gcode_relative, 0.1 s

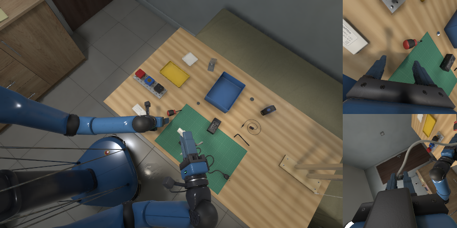R 568 -106 450, 26 94 -20, -29 -12 -95, 21. L 549 75 75, 45 14 -88, 80 -50 32, 72. Base. Camera 464 -161 1014, 16 25 -96, 91 -42 4

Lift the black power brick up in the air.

T1 G91 G1 X3.3 Y-10.8 Z23.0 A-0.1 B-3.4 C0.7 S11.7
T2 G91 G1 X9.7 Y-13.4 Z0.9 A7.2 B-1.9 C-3.7 S72.2
